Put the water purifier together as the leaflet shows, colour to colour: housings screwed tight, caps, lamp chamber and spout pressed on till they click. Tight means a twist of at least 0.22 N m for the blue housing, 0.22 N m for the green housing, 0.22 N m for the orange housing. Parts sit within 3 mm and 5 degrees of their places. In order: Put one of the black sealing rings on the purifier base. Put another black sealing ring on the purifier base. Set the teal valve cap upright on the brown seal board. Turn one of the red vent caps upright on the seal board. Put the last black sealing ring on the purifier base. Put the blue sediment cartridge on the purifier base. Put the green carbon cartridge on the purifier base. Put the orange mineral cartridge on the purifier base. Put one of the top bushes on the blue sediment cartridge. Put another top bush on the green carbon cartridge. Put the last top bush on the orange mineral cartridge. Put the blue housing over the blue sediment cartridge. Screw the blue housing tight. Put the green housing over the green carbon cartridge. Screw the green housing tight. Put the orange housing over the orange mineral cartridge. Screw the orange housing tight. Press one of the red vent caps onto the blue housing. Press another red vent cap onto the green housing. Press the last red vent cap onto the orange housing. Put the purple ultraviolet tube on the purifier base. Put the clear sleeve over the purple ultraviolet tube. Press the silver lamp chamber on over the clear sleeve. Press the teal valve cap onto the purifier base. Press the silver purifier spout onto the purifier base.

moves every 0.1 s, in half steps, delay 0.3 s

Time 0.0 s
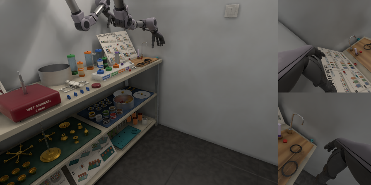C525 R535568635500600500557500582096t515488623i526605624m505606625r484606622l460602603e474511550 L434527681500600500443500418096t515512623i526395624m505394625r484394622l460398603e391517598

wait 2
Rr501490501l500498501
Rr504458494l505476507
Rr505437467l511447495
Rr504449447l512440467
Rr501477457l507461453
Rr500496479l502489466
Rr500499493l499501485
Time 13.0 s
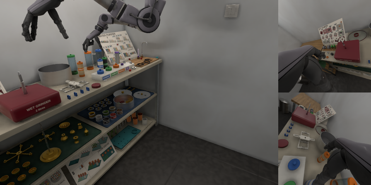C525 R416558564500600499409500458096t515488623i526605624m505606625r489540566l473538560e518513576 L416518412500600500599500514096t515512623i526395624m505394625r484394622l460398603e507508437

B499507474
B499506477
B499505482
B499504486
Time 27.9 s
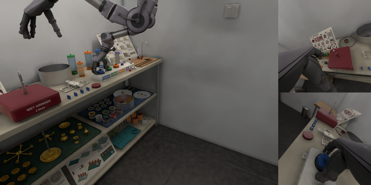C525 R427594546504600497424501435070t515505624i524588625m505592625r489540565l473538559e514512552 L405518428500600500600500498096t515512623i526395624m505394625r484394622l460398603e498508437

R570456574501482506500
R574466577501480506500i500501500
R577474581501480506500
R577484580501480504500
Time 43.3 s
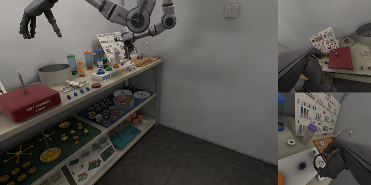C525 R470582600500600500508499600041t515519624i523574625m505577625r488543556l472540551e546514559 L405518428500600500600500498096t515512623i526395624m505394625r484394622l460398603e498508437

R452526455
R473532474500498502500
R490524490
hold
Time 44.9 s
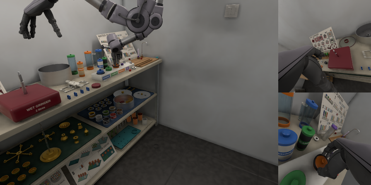C525 R450591581499600500507500600041t515519624i523574625m505577625r488543556l472540551e524514545 L405518428500600500600500498096t515512623i526395624m505394625r484394622l460398603e498508437

hold
Rt501506499i500499500m500496499
Rt500498500i501505501m500502500r500499504l500499503
Rt500489500i501512500m500509500r500498508l500499505
Rt500486500i501513500m500511500r500499507l501498507
Rt500487500i501509500r500499505l500498506
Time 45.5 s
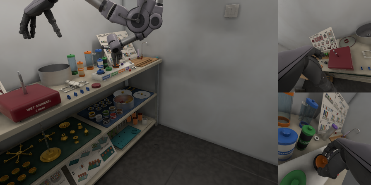C525 R450591581499600500507500600041t515519624i523574625m505577625r488543556l472540551e524514545 L405518428500600500600500498096t515512623i526395624m505394625r484394622l460398603e498508437

Rt500494500r500499503
hold
hold
R500494500
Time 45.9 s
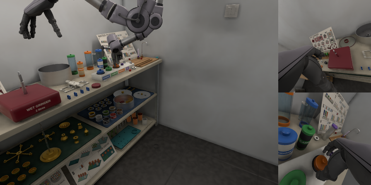C525 R450592581500600500507500600065t515507624i524587625m505587625r489541564l473538558e524514545 L405518428500600500600500498096t515512623i526395624m505394625r484394622l460398603e498508437

R500482500
R500472500
R500464500
R500470500
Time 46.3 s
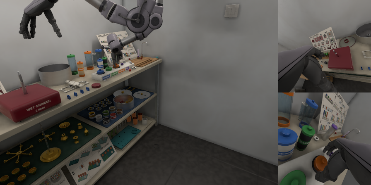C525 R450591581499600500507500600068t515505624i524588625m505588625r489540566l473537560e524514545 L405518428500600500600500498096t515512623i526395624m505394625r484394622l460398603e498508437

R500484500
hold
hold
hold
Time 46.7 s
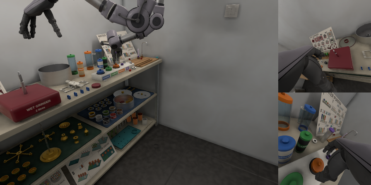C525 R450584581499600500507500600068t515505624i524588625m505588625r489540566l473537560e526514544 L405518428500600500600500498096t515512623i526395624m505394625r484394622l460398603e498508437

Ri500501500
Rt500496501i500505501m500489498
Rt500490500i501511500m500467481
Rt500486499i501513499m500460463
Rt500487498i501511498m500470459
Rm500487472
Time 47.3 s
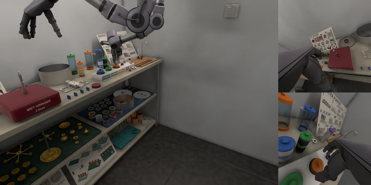C525 R450584581499600500507500600069t515502625i525592626m505581624r489540566l473537560e526514544 L405518428500600500600500498096t515512623i526395624m505394625r484394622l460398603e498508437

Ri500502500
Rm500499494
Rm500500495
R502488502502498500500
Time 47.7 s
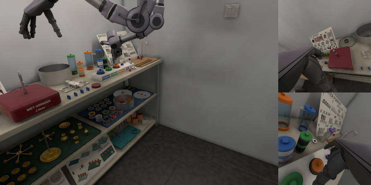C525 R450584581499600500507500600071t515488623i526605624m505543580r489540566l473537560e526514544 L405518428500600500600500498096t515512623i526395624m505394625r484394622l460398603e498508437

R505468507506492499500
R510454520513480499500
R520450543519470498500
R527450565523462497500
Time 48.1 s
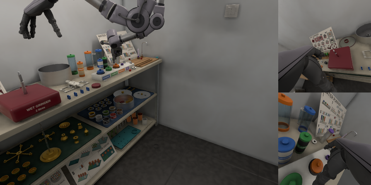C525 R450582582499600501506499600071t515487623i526605625m505543574r489540566l473537560e527515544 L405518428500600500600500498096t515512623i526395624m505394625r484394622l460398603e498508437

R535454579526456493500
R538458583528456492500
R536462583528458492500
R533464576525460489500
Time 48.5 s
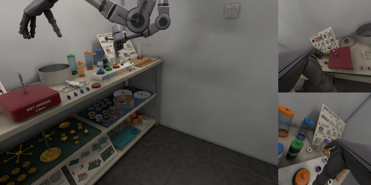C525 R454572592500599515483485597071t515487623i526605625m505543574r489540566l473537560e537515547 L405518428500600500600500498096t515512623i526395624m505394625r484394622l460398603e498508437

R529470567523466488500
R519478547516476491500
R508490522
hold
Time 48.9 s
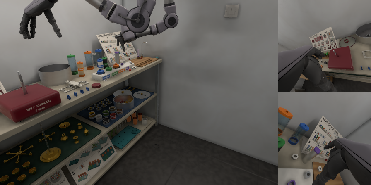C525 R462564610500594534453470583071t515487623i526605625m505543574r489540566l473537560e552513561 L405518428500600500600500498096t515512623i526395624m505394625r484394622l460398603e498508437

hold
hold
B499498496
B497492483
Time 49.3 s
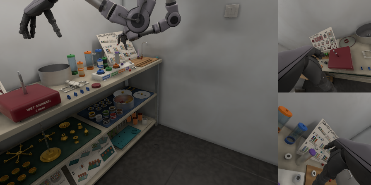C525 R463562614500592538446468578071t515487623i526605625m505543574r489540566l473537560e557511568 L405518428500600500600500498096t515512623i526395624m505394625r484394622l460398603e498508437

B493483465
B489475448
B486470438
R502500500 B485468433
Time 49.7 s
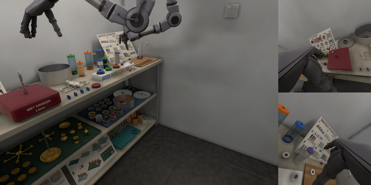C525 R467562618501592538449468580071t515487623i526605625m505543574r489540566l473537560e558511568 L403517433500600500600500495096t515512623i526395624m505394625r484394622l460398603e498508439

B485469435
B487472442
B490479456
B495488476
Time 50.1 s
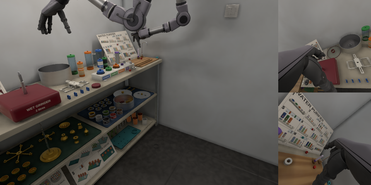C525 R497562642508592537464468588071t515487623i526605625m505543574r489540566l473537560e576511576 L401518472500600500597500477096t515512623i526395624m505394625r484394622l460398603e495508459

hold
hold
hold
hold
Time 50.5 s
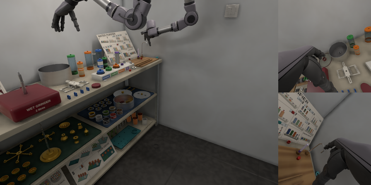C525 R518562655512592536474468591071t515487623i526605625m505543574r489540566l473537560e592511581 L404518496500600500594500466096t515512623i526395624m505394625r484394622l460398603e495508475

hold
hold
hold
R500506500e500506500 L500506500e500506500
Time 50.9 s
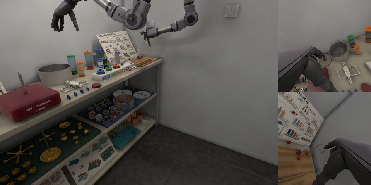C525 R517562654512592536474468591071t515487623i526605625m505543574r489540566l473537560e591511580 L403518495500600500594500467096t515512623i526395624m505394625r484394622l460398603e495508474

R500520500e500520500 L500520500e500520500
R500536500e500536500 L500536500e500536500
R500548500e500544500 L500548500e502544500
R500554500e498544498 L500556500e506546499
R500550500e498542498 L500550500e504544500
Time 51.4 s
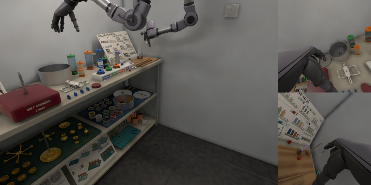C525 R517563654512592536474468591071t515487623i526605625m505543574r489540566l473537560e591513580 L403519495500600500594500467096t515512623i526395624m505394625r484394622l460398603e495509475

R500544500e500542500 L502544500e502542500
R500540500e500542500 L500538500e500542500
R500540500e502542500 L500540500e498542500
R500542500e500542500 L500542500e498542500
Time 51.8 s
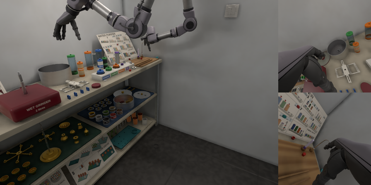C525 R517574654512592536474467591071t515487623i526605625m505543574r489540566l473537560e591522580 L403530495500600500594500467096t515512623i526395624m505394625r484394622l460398603e496519474

R500540500e500542500 L500542500e500542500
R500542500e500542500 L500542500e500542500
R500542500e502544500 L500542500e498542500
R500534500e502544502 L500532500e494542501
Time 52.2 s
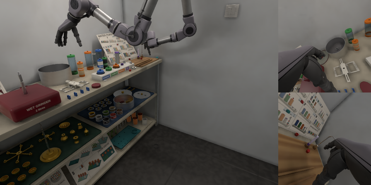C525 R517583654512592536474468591071t515487623i526605625m505543574r489540566l473537560e591531580 L403539495500600500594500467096t515512623i526395624m505394625r484394622l460398603e496528474

R500516500e504528502 L500516500e494528501
hold
hold
hold
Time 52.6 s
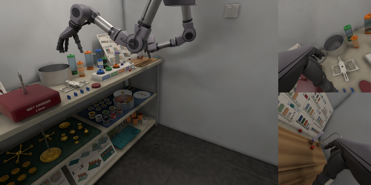C525 R517591654512592536474468591071t515487623i526605625m505543574r489540566l473537560e591540580 L403547495500600500594500467096t515512623i526395624m505394625r484394622l460398603e495537474

hold
R502502502502498498500t500501500
R514504515505490493500t500504501i499496501
R530508531513480487500t500507502i499493501
